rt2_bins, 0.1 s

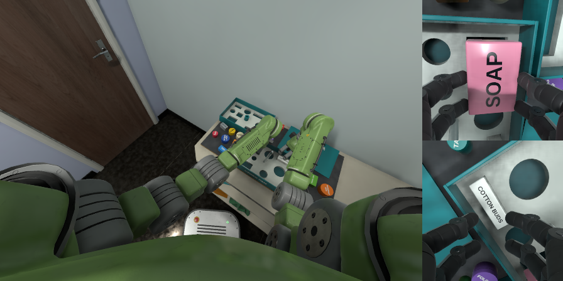R 463 -380 101, 0 0 -100, -48 88 0, 29, tips 18 -23 147, 18 22 147, -18 22 146, -18 -22 146. L 518 -242 78, 22 -13 -97, 82 -52 25, 52, tips 18 34 146, 18 -34 146, -18 -34 146, -18 34 146. Base. Camera 102 2 779, 52 4 -85, 7 -100 0

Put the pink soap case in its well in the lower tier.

0 128 128 128 128 128 128 196 128 128 128 128 128 128 128 128 128 128 128 128 128 128 128 128 128 128 179 128 128 128 128 128 128 128 128 128 128 128 128 128 128 128
